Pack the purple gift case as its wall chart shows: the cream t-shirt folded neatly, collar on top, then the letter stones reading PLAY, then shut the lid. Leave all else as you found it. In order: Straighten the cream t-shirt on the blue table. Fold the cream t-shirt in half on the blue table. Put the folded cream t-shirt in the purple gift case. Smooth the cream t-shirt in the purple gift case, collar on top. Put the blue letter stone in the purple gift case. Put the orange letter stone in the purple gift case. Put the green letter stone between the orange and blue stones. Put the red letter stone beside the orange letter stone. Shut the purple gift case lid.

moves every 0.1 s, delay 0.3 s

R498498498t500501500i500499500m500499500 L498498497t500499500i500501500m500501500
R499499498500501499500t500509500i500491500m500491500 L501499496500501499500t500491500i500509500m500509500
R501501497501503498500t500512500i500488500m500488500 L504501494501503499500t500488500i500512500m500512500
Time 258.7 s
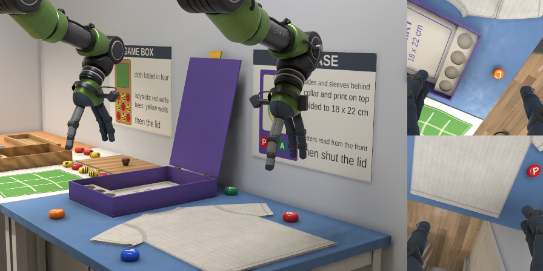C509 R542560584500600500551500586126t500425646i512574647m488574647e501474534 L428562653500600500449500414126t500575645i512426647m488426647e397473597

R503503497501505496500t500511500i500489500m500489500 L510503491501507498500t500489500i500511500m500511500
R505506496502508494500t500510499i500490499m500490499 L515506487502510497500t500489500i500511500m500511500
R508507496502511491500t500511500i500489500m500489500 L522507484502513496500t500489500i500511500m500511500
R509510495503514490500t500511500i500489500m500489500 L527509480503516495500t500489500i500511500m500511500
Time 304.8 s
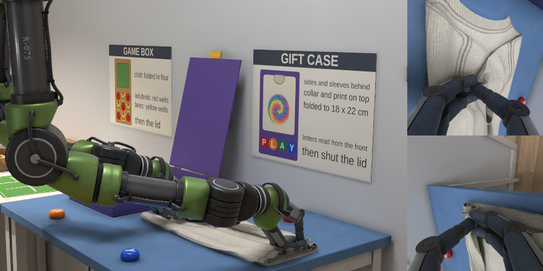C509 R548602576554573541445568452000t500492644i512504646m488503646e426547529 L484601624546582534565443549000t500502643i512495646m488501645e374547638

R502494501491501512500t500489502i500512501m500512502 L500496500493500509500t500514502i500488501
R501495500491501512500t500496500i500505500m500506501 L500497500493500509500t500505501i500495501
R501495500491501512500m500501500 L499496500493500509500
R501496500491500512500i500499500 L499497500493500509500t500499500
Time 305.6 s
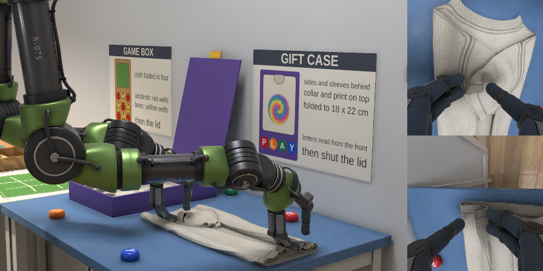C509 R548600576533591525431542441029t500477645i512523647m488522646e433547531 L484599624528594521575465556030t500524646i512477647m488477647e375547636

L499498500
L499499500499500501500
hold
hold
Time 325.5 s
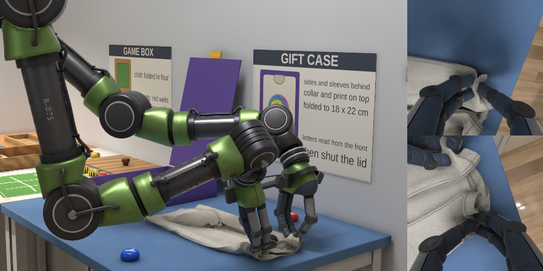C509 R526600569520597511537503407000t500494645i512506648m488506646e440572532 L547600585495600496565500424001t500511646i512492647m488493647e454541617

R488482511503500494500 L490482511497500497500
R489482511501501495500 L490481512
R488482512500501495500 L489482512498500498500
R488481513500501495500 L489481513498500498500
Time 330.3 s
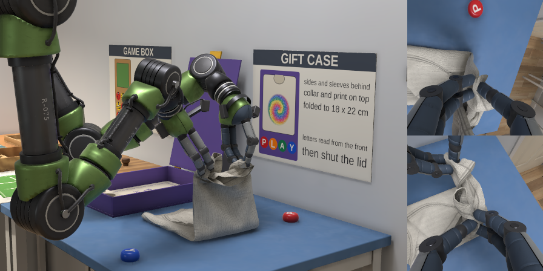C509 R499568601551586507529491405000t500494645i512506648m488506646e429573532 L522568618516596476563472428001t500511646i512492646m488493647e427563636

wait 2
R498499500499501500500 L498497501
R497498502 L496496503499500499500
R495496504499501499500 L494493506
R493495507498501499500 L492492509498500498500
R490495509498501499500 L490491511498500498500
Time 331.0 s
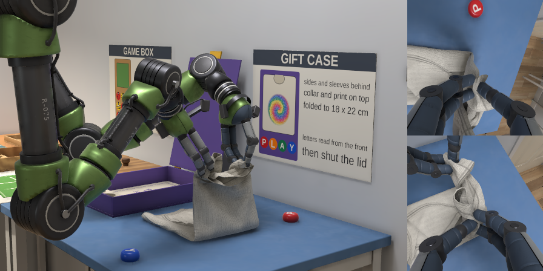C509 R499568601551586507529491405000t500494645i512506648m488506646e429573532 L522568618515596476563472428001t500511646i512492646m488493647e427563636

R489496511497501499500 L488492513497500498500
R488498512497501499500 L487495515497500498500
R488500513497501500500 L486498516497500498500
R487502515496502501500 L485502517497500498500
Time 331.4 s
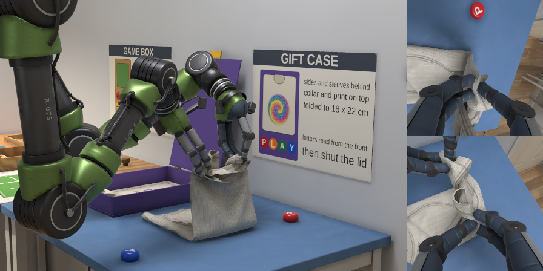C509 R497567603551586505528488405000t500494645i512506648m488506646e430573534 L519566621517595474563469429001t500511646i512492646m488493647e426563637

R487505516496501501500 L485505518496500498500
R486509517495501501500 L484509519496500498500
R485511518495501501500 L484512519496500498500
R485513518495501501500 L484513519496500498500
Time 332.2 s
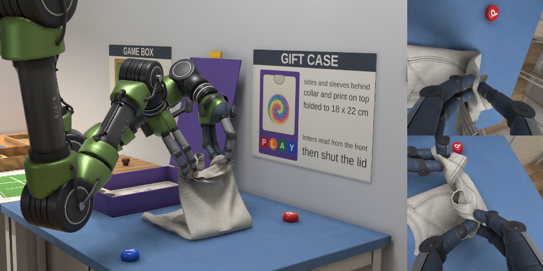C509 R489571613550586495525480405000t500494645i512506648m488506646e432572540 L511569632522592467561461431001t500511646i512492646m488493647e417567641

R488516514495501502500 L487517515497500498500
R489516513496501501500 L488517514497500498500
R490516512496501501500 L489517512497500499500
R490516511496501502500 L489517512497500499500
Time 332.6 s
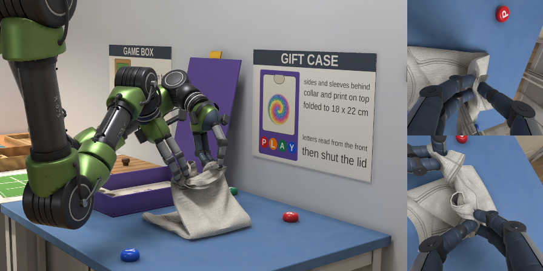C509 R485576618549587489524475406000t500494645i512506648m488506646e432572542 L506574637524590463561456434001t500511646i512492646m488493647e410569641

R491516511496500502500 L489518511
R491517511496500502500 L490519511498500499500
R491518510496500502500 L491519510498500499500
R492518509496501502500 L491520509497500499500
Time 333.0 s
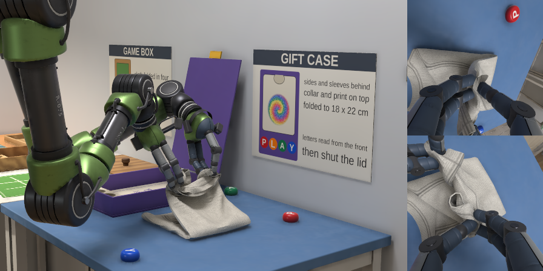C509 R482582622547587484523471407000t500494645i512506648m488506646e432572545 L503580642525588460560453435001t500511646i512492646m488493647e406570641

R492518508496501502500 L492520509
R493519508496501502500 L492521508497500499500
R493519508496501502500 L493522508
R494519507 L493521506498499500500
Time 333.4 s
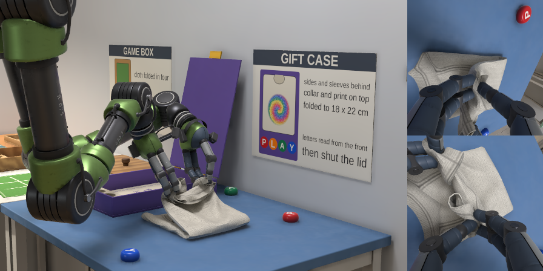C509 R479587625545587480524467409000t500494645i512506648m488506646e432571547 L500586645526587457559451436001t500511646i512492646m488494647e402571641

R495517505497500501500 L495519505498499499500
R496514503497500501500 L496516503
R497510502 L497512502
R498506501 L498507501499500500500
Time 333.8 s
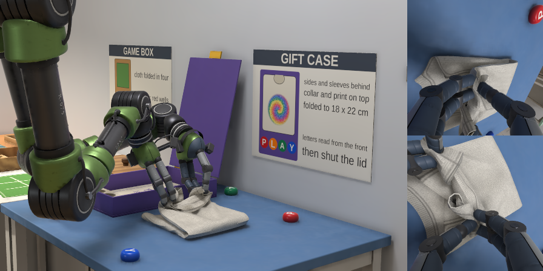C509 R477594628543587476523463410000t500494645i512506648m488506646e432571549 L498593648527585455559449438001t500511646i512492646m488494647e400572640

hold
hold
hold
hold
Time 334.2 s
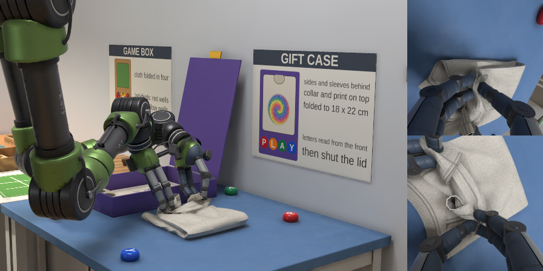C509 R476597629543586474524461411000t500494645i512506648m488506646e432571550 L497597649527584454559448439001t500511646i512492646m488494647e398572640

hold
hold
L500499498
hold
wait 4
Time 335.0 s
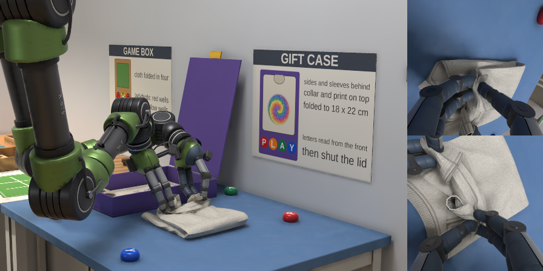C509 R476597629543587474524461411000t500494645i512506648m488506646e432571550 L497597648527584454559448439001t500511646i512492646m488494647e399572640

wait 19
R500499498501500501500t500527483i500476486 L500499498502500501500i500522489
R500499498503499503500t500517490i500486491m500489494 L500499498504500503500t500480489i500513493m500514492
R501499497505499504500t500496498i500505497m500507499 L501499497506501504500t500500497i500496499m500495498
R501499497505499504500t500480500i500518498m500519500 L501499497507501505500t500515499i500483500m500482499
R500499497505499504500t500477501i500520499m500521501 L501498497507501504500t500518500i500481501m500480500
R500499497505498505500t500479502i500519501 L501498497507500505500t500518501i500483500m500482500
R501499498506498505500t500491501i500509501m500508501 L501498497506500505500t500508500i500492500m500492500
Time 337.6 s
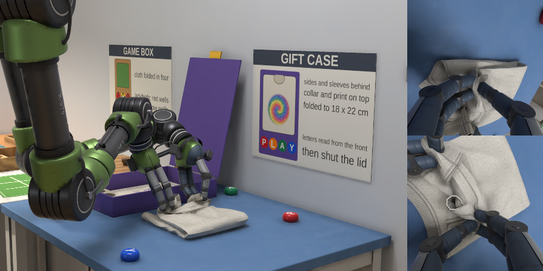C509 R476597629541588475525463410000t500494645i512507648m488506646e432571549 L497597648526586456560450438001t500511646i512492646m488493647e399572640

R501499498506498505500t500498500i500503500m500502500 L501499497506501505500t500501500i500498500m500498500
R501499498506499504500t500501500 L501499497506501505500
R500499497505499504500i500499500 L501499497507501504500i500501500
R500499497505499504500 L501499497507500505500i500501500
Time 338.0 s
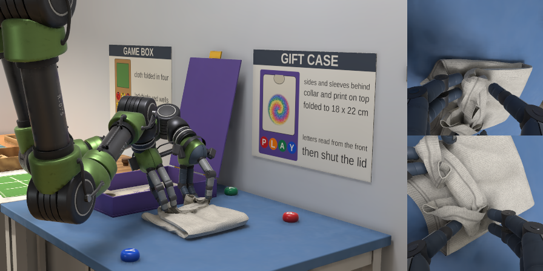C509 R477597628537591482528471409038t500472646i512527646m488526646e432571547 L498597648520591463563459434038t500529645i512473646m488473646e401571640

R500499498505499505500 L501498497507500505500
R501499498506499505500 L501498497507501505500
R501499498506498504500 L501499497506501504500
R501499498504499503500
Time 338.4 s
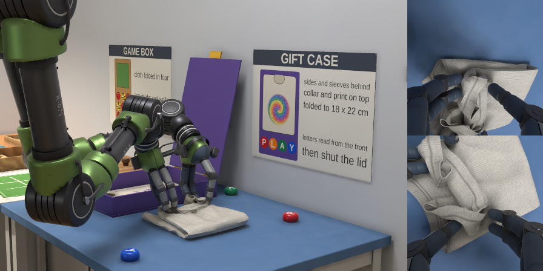C509 R477597628532594488531477408037t500473646i512526646m488526646e432572544 L498597647515594469564467430037t500527645i512473646m488474646e403571640

L500499498502500502500
L500499499501500501500
R499500499
hold
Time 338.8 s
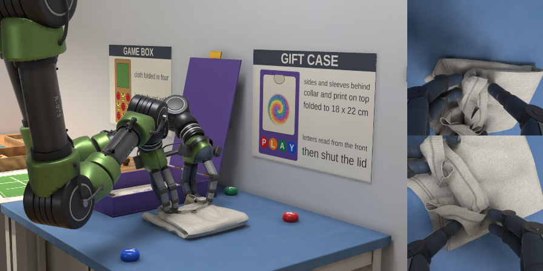C509 R477597628528596494533485407036t500473646i512526646m488526646e432572542 L498597647510596476565475428036t500527645i512474646m488474646e405571640

hold
L499499499
hold
R500500499502499501500 L499500499502500501500
R502501498503499503500 L500501498504500503500
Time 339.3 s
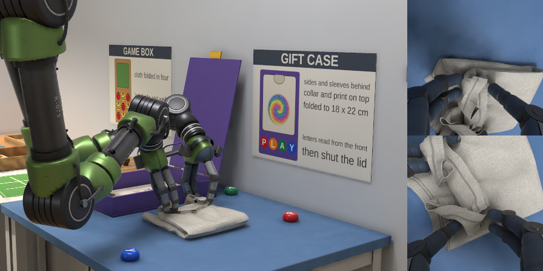C509 R477597628527596494533485407036t500473646i512526646m488526646e432572542 L499597647509597476565476428036t500527645i512474646m488474646e405571640

R504502496506498505500 L501501497507501505500
R505502495507497507500 L501502496510501507500
R505503495509496509500 L501502496512501509500
R505503495511495510500 L501503496513501510500
R504503496511495511500 L501502496514501510500
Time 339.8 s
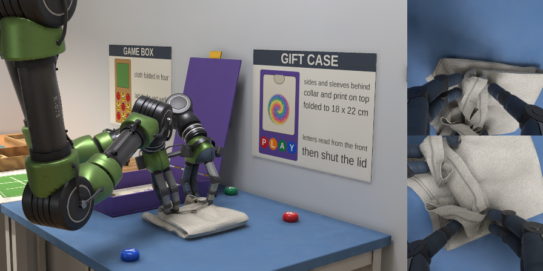C509 R478597627525597497534489407036t500473646i512526646m488526646e432572541 L499598646507598479565480427036t500527645i512474646m488474646e406570640

R503502497511496510500 L501502497514501510500
R501501499508497508500 L500501498511501507500
R499501502505498505500 L498501501507501505500
R496501505 L496500503
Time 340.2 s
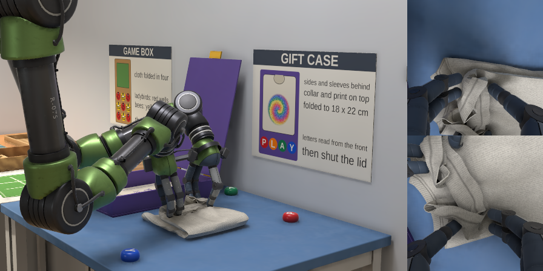C509 R479599626513599510540504408036t500473646i512526646m488526646e432573538 L499599646495600495566500425036t500527645i512474646m488474646e410569639

R493500509 L493500506
R490500512501500500500 L491500509
R488499515 L490500511
R487500517 L489500513
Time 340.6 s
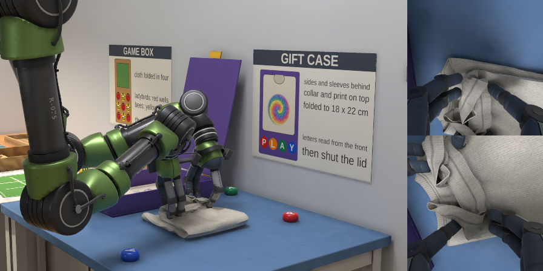C509 R479599627507598516542512410036t500473646i512526646m488526646e432573537 L498599646489599503565509424036t500527645i512474646m488474646e413569638

R486500518 L489500513
R486500518 L489500514
R485500517 L489500513501500501500
R486499516501500500500 L489500512
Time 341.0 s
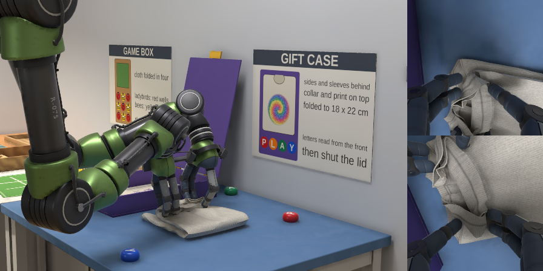C509 R476599631507598517541512410036t500473646i512526646m488526646e432572539 L496599649489599503565509424036t500527645i512474646m488474646e411569639

R487499515 L490499511
R490499513 L492499509
R492500509 L494499507
R495498505500499500500 L496498504
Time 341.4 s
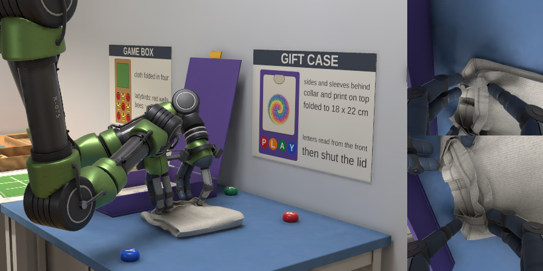C509 R471599638507598517541513410036t500473646i512526646m488526646e433572541 L492600654488599503564510424036t500527645i512474646m488474646e410570640

R497496502499498500500 L498496502499500499500
R498491499498497499500 L499491500498501498500
R499487497497497499500 L500486499497502498500
R499483495496497498500 L502483497497502498500
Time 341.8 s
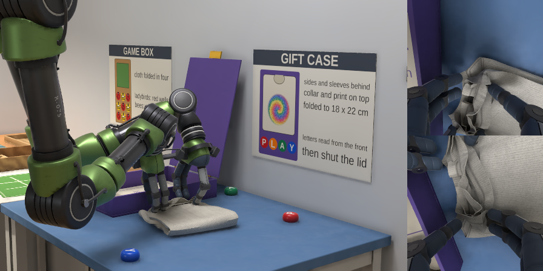C509 R469599641507598517542513410036t500473646i512526646m488526646e433572543 L490599656488599504564510424036t500527645i512474646m488474646e408570640

R500482494496497498500 L503482496497502498500
R500485493496497498500 L504484495497501498500
R500488492496497498500 L504488495497501498500
R501491491497496498500 L505492494497502498500
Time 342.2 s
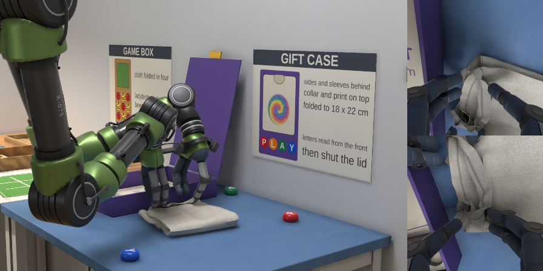C509 R469595640507599514545509411036t500473646i512526646m488526646e434571545 L491596656491600501563507423036t500527645i512474646m488474646e409570641

R502494490497496498500 L506494492
R504496488498496498500 L508496490498502498500
R504497488498496498500 L508497489498502499500
R504498489 L507498490
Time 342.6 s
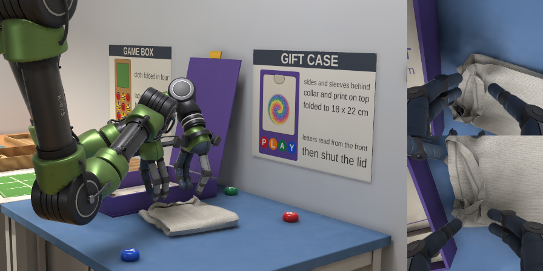C509 R469592638509599510548505413036t500473646i512526646m488526646e435571546 L492592655493600498562503422036t500527645i512474646m488474646e411569641

R503499491499497499500 L506498492499501499500
hold
hold
hold
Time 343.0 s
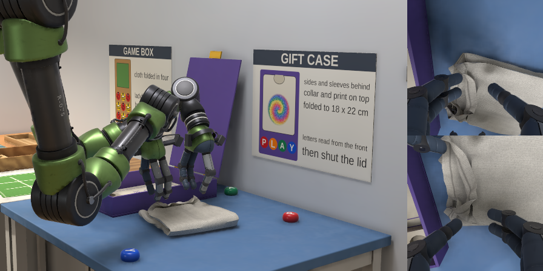C509 R471591634511599509552502415036t500473646i512526646m488526646e435571546 L495591652494600496561501420036t500527645i512474646m488474646e412568641

L499500499
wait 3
R500499497500501500500t500499500i500501500m500501500 Lt500497500i500504500m500504500
R502500493 Lt500489500i500512500m500512500
R505500488502502501500 Lt500489500
